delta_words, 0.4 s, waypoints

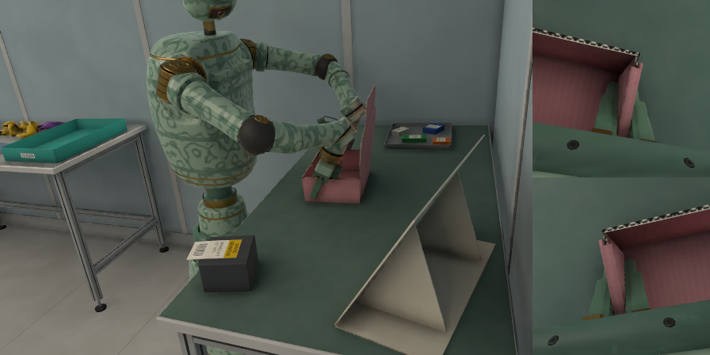R 81 567 1219, -40 91 13, 32 0 95, 9. L 159 566 1451, -41 90 14, 32 0 95, 9. Base. Camera 595, -4 38 92, 99 12 0

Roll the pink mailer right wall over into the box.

R up 2 away 1 tipleft 1 open 36 L right 1 up 2 tipaway 0 open 36
